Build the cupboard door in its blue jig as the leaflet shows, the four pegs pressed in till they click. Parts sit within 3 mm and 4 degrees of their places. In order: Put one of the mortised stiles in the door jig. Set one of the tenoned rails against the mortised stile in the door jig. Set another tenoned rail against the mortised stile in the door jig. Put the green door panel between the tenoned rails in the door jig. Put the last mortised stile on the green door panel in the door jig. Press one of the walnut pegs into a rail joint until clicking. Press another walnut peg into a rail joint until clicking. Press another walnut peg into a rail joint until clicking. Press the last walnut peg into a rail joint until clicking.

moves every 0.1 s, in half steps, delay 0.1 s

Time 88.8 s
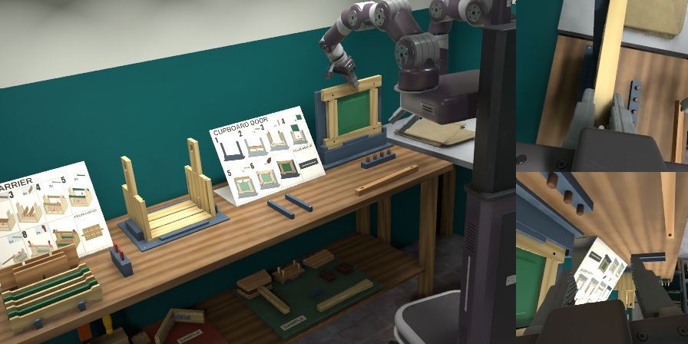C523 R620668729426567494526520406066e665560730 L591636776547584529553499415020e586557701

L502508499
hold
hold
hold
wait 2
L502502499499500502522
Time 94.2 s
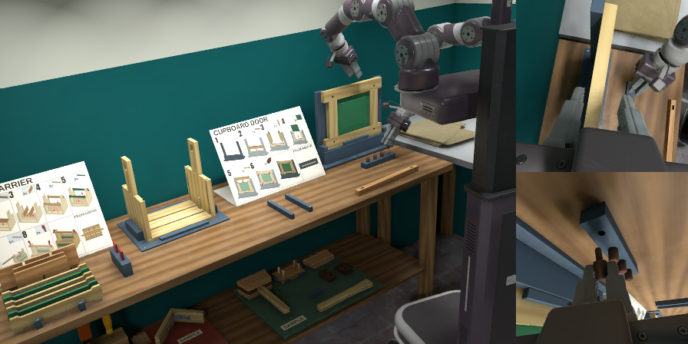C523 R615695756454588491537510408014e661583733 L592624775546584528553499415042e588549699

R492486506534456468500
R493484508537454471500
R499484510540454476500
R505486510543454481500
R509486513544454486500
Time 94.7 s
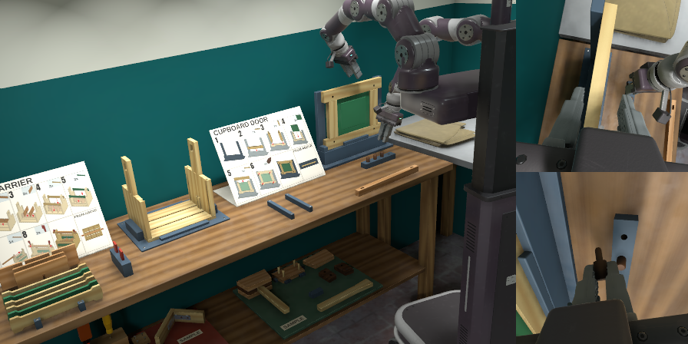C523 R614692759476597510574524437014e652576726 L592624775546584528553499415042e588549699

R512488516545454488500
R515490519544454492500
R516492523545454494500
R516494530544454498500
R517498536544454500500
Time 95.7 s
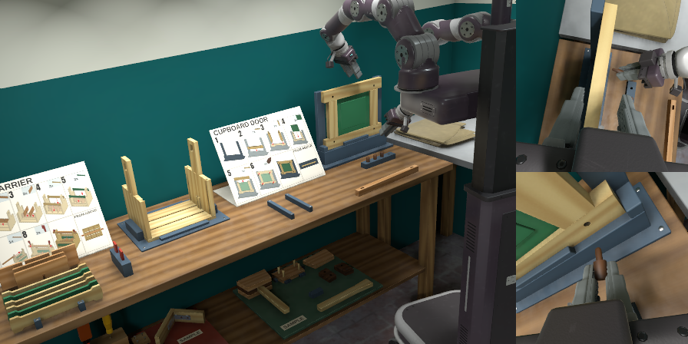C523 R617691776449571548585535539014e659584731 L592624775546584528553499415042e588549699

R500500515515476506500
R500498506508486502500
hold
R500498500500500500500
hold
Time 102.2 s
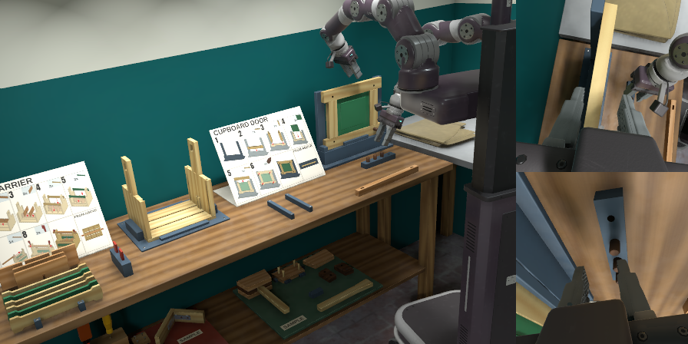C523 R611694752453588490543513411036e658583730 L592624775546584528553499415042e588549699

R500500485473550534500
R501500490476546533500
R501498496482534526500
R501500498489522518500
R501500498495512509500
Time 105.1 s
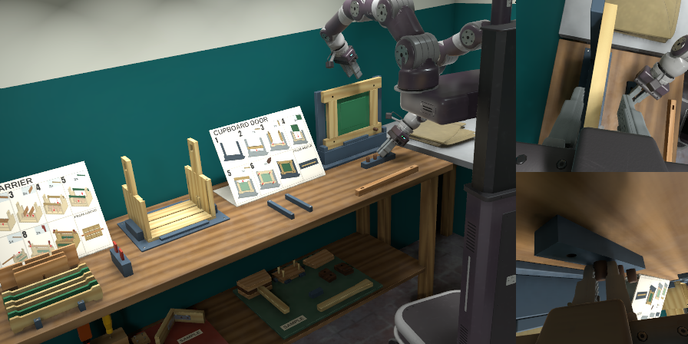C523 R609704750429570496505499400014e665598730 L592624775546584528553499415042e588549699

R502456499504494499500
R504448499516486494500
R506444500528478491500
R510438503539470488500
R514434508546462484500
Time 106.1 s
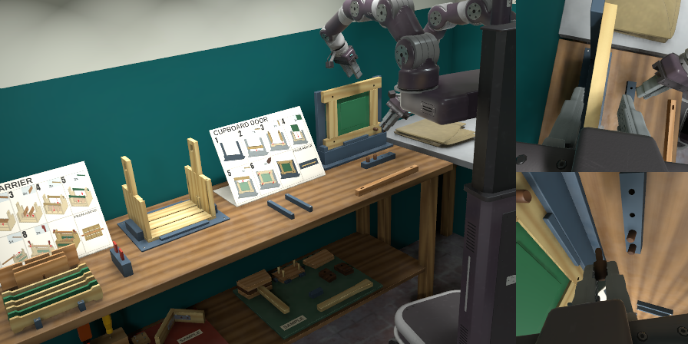C523 R614673755441580511553548430014e664561726 L592624775546584528553499415042e588549699

R521426527553460482500
R518428530553460482500
R518432532553458484500
R515436535551458483500
R510442538551460483500e518472480
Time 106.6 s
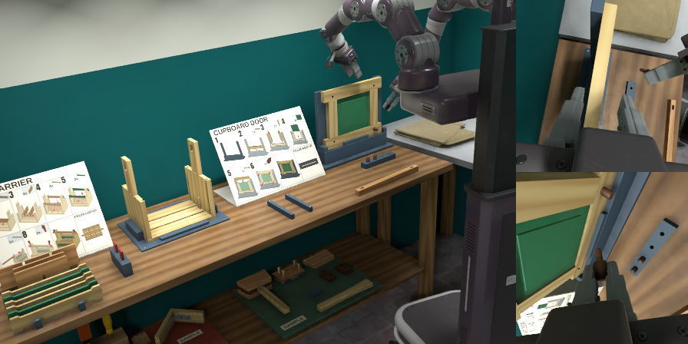C523 R619655763446579528578560482014e670548718 L592624775546584528553499415042e588549699

R503450540551460483500
R498458543553460484500
R492464543550462485500
R489472538546464486500
R489482530536474490500
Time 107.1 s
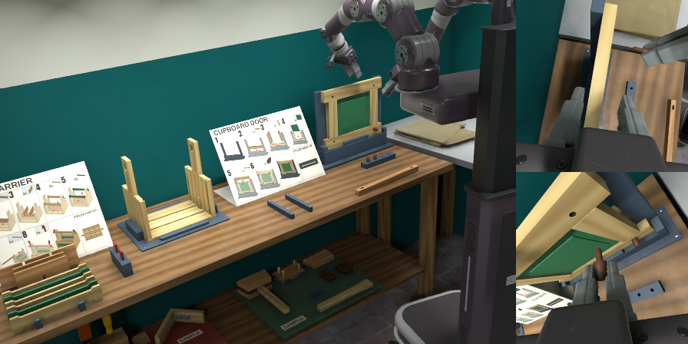C523 R618644774443571542582544536014e674548714 L592624775546584528553499415042e588549699

R493490519525482493500
R495496509
R498496501504498499500
hold
hold
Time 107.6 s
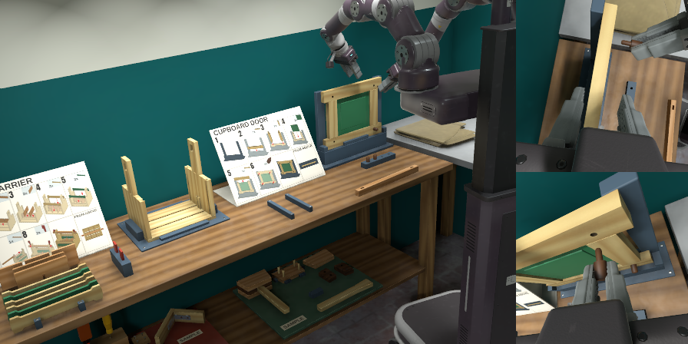C523 R617643778442566547579534551014e674550714 L592624775546584528553499415042e588549699

hold
R499498502
R496498505500498500500
R493498508
R490498512
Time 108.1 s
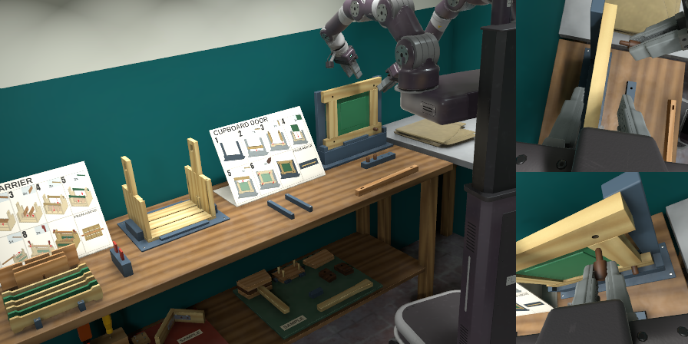C523 R616643779441567546579534551014e673551715 L592624775546584528553500415042e588549699

R490496514
R492496512
R496498507
R497498503
hold
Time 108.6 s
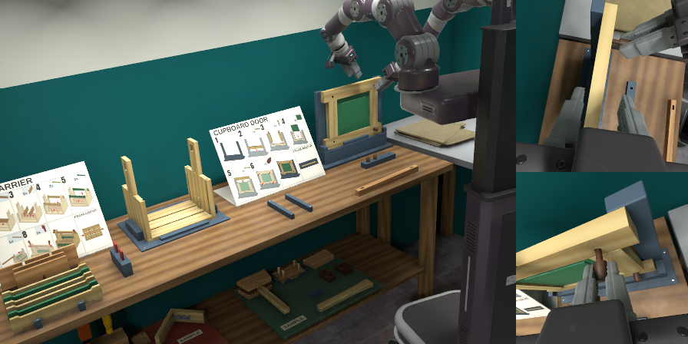C523 R613643782441567546579534551014e672552717 L592624775546584528553499415042e588549699

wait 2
R500498500
R499498502
R498498506
R495498509
R492498512
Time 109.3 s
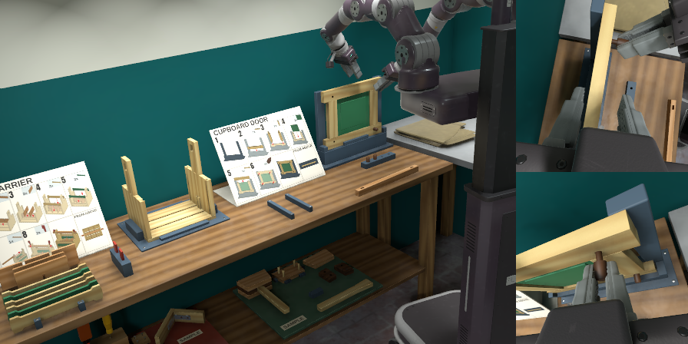C523 R613643783441567546579534552014e671552718 L592624775546584529553500415042e588549699

R492498514
R492498514
R491498516
R491498518
hold
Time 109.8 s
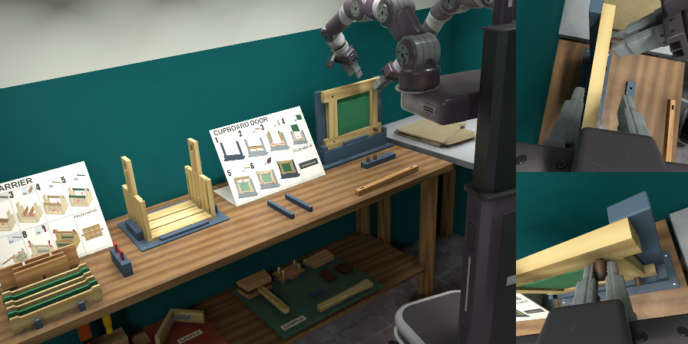C523 R612642785441567545579534552014e670553720 L592624775546584529553500415042e588550699

R494498513
hold
hold
hold
R496498505
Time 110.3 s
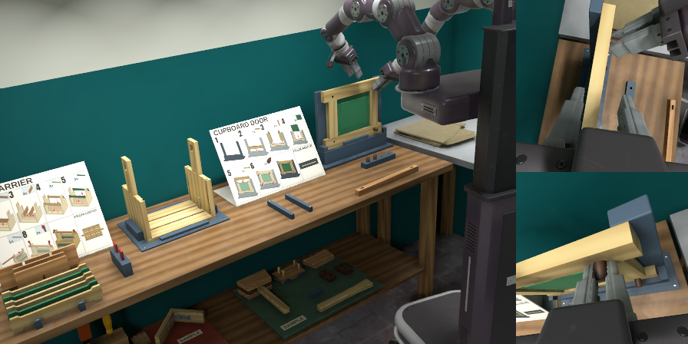C523 R612642785441567545579534552014e670553720 L592624775546584529553500415042e588550699

R500498500
R501498498
R501498498500500500518
hold
hold
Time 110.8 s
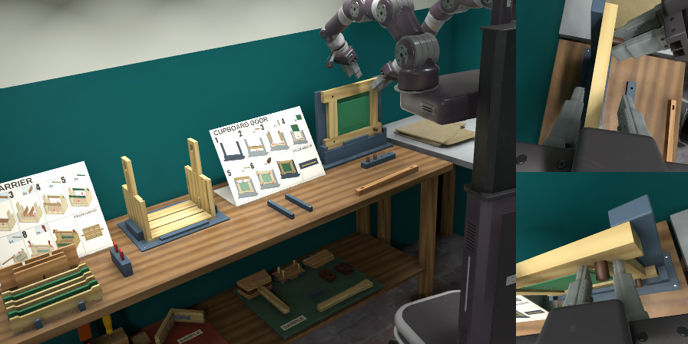C523 R611642785441567545579534552032e671553719 L592624775546584528553499415042e588549699

hold
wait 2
R507498490
R515496477
R526494462498504501500
R532494449491508502504
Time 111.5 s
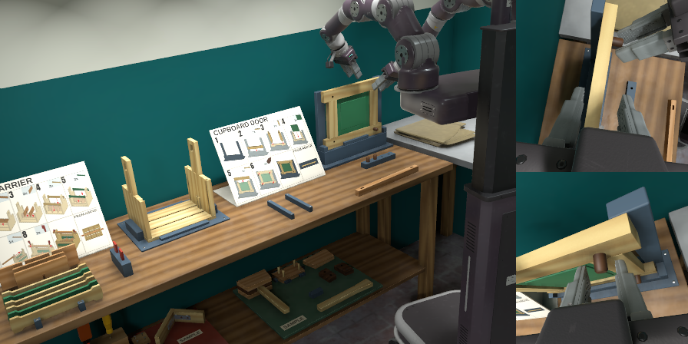C523 R614642781442567546579535550032e673551716 L592625775546584528553499415042e588549699

R531500444479516507500
R524508445468526511500
R517518449459534513500
R508526450452538515500
R500536450450538515500
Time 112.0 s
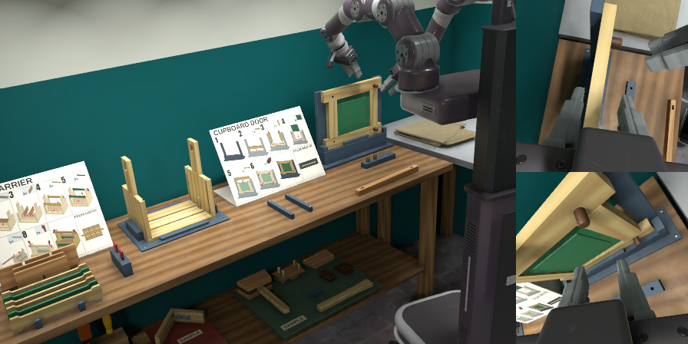C523 R620645768445574539583552517036e673545713 L592624775546584528553499415042e588549699

R493542452449538517500
R488550455449538517500
R484556456450540515500
R479560458452540515500
R474562461451540517500
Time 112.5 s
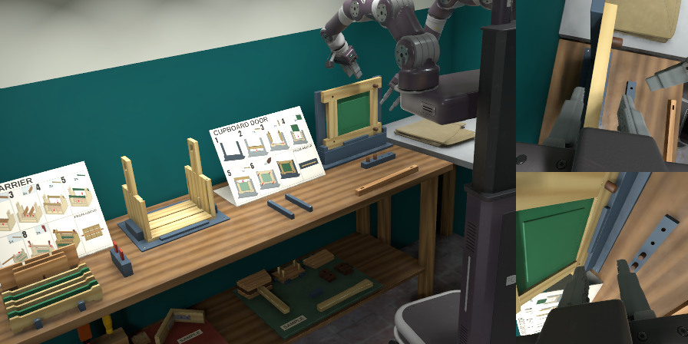C523 R615661756445581521569558457036e666550719 L592624775546584529553500415042e588549699

R473566463451540517500
R470568466449540517500
R471568471451540517500
R470568473451540517500
R471568477451540517500
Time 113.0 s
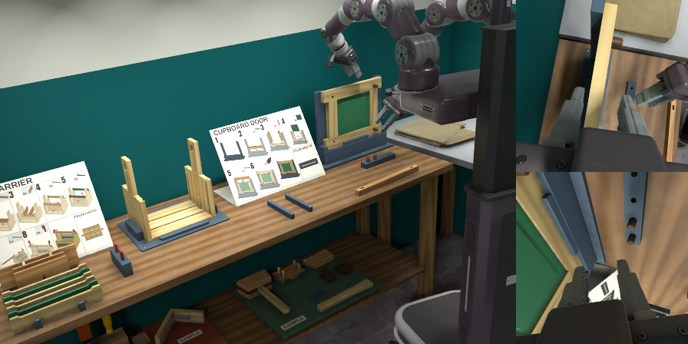C523 R607679748439579505538535415036e659567724 L592624775546584529553500415042e588549699

R474566482451540517500
R479560486454538516500
R482552489456536514500
R489538495468528511500
R494522498479518508500
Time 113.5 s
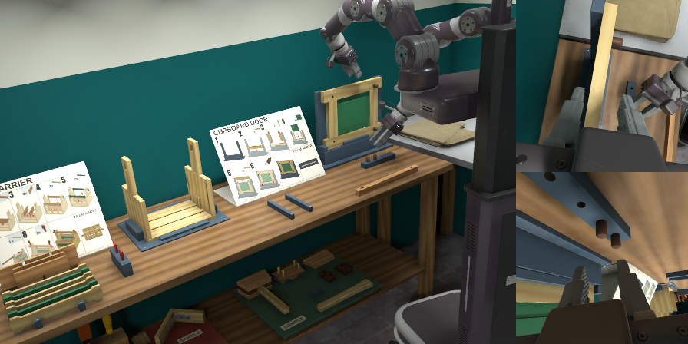C523 R602693745431572496508503400036e658586727 L592624775546584528553500415042e588549699

R498508499490510505500
hold
hold
hold
hold
R502506499
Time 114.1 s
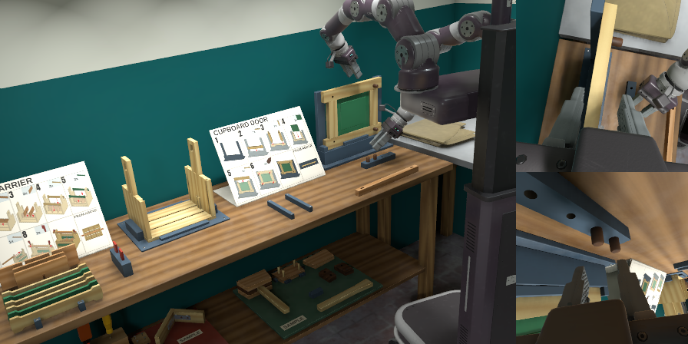C523 R601694745429571496505500400036e658588727 L592624775546584528553499415042e588549699

R502514499
R501524498
R499532498499500502500
R499536496
R499530498
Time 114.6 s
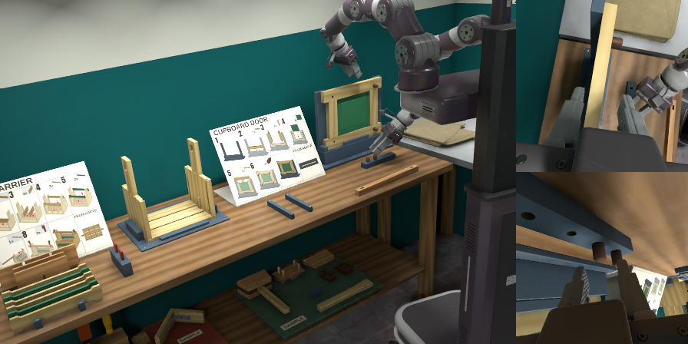C523 R601701745429570496505499400036e659596726 L592624775546584528553499415042e588549699

R499520498
R501512498
hold
R502500499
R502498499500500500464
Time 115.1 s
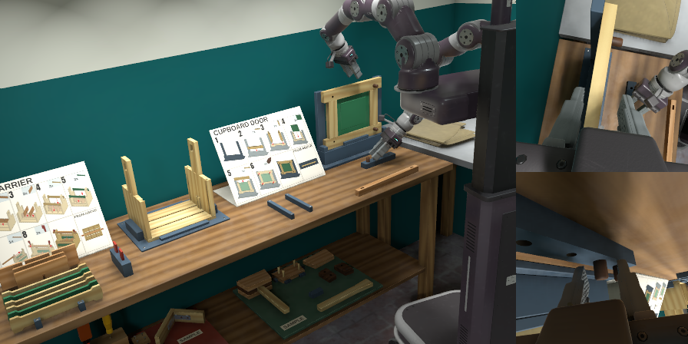C523 R601705745429570496505500400036e659600726 L592624775546584528553499415042e588549699

hold
hold
R501498498
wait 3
R502490499
R502482499
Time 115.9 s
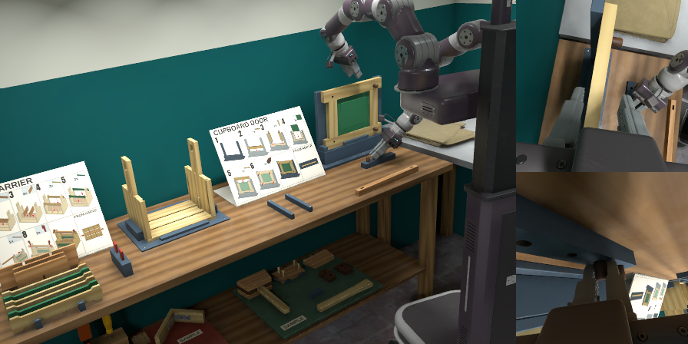C523 R601703745429570496505500400014e659600726 L592624775546584528553499415042e588549699

R501468498501498498500
R499458498504496495500
R494448500509490484500
R490444499516484473500
R480442498526476462500
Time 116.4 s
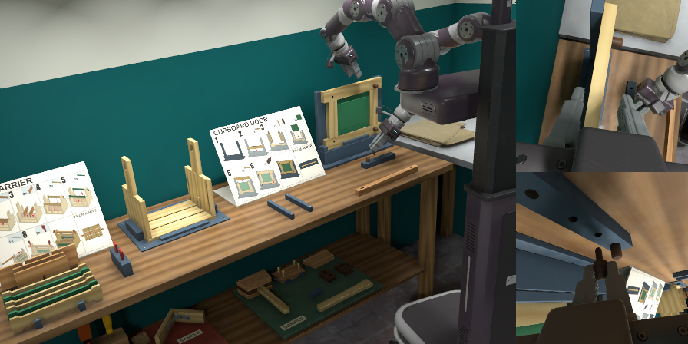C523 R599693745437578496512505401014e655585725 L592624775546584528553499415042e588549699

R471444498533470458500
R467452499541466460500
R466464494545464465500
R469478491545462474500
R472488490545462480500
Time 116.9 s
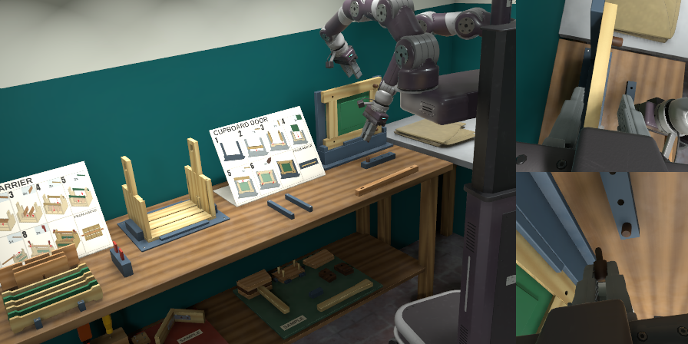C523 R591683744464592513546529416014e641571715 L592624775546584528553499415042e588549699

R474498488546462484500
R474506488547460489500
R472512490548456493500e473528463 Le499506502
R468514489549454497500
R465518492549452502500
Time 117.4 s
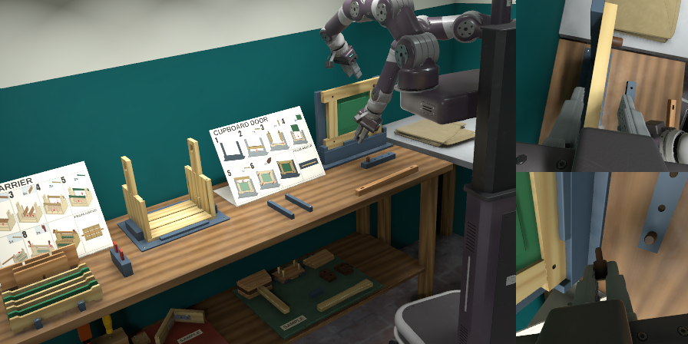C523 R582686742461583540576553463014e634575704 L592624775546584528553499415042e588550699

R463520498549452504500
R462516503546450507500
R462514510543450510500
R463510514536448513500
R466508517531448515500
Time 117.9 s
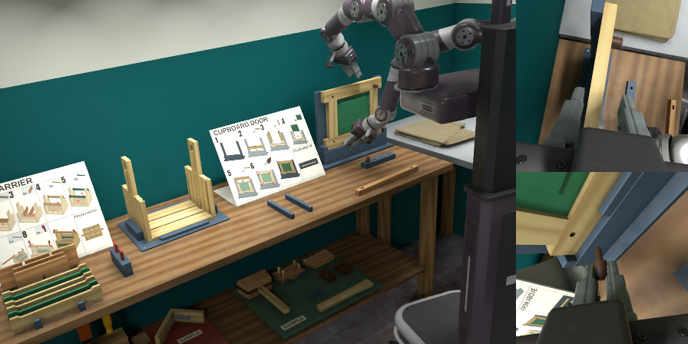C523 R572690743438564545577562517014e634590703 L592624775546584529553500415042e588550699

R474504517523456513500
R486502513514468510500
R496498507507482506500
hold
R503498503
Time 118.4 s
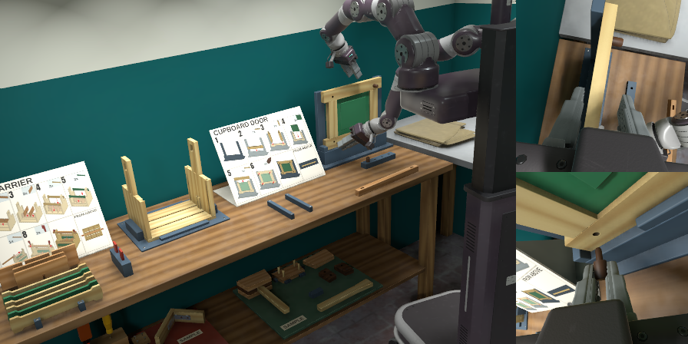C523 R568691746423554534564564542014e639598708 L592625775546584528553499415042e588550699

R504498501
hold
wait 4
R502496499
hold
hold
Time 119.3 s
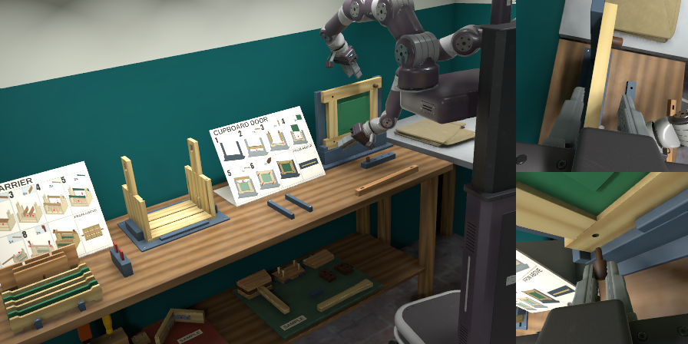C523 R568691746423554534564564542014e639598708 L592624775546584528553499415042e588550699

hold
R499498502
R496498507
R494496513
R494496515498500499500
R494498515
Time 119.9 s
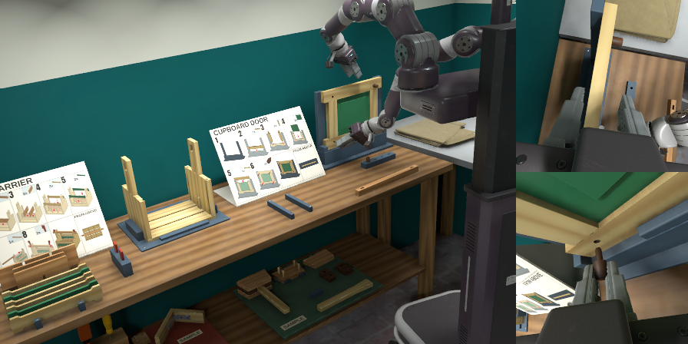C523 R566691749424555534564564541014e640599709 L592624775546584528553499415042e588550699

R494498513
R495496509
R499496504
R499496502
hold
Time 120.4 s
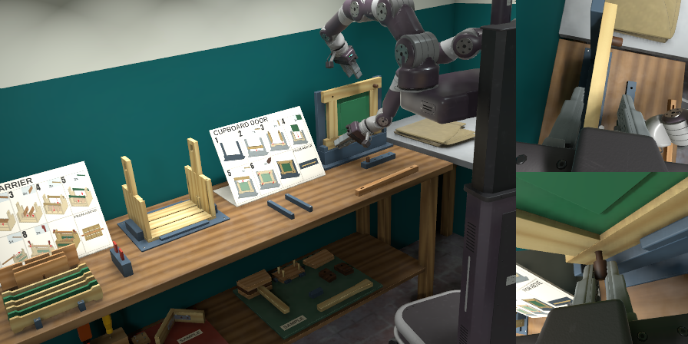C523 R565691751424555534565564541014e641601709 L592624775546584528553499415042e588550699

hold
R499496502
R499498504
R498498508
R495496511
R494498513
R494498513
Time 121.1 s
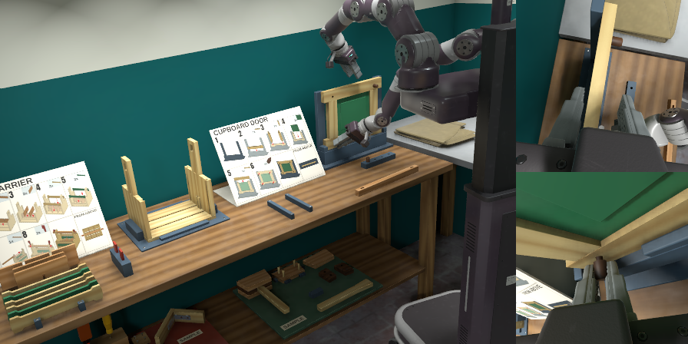C523 R564691752424555534564564541014e642603710 L592624775546584529553500415042e588550699

R491498516
R491498516
R494498515
R491498516
hold
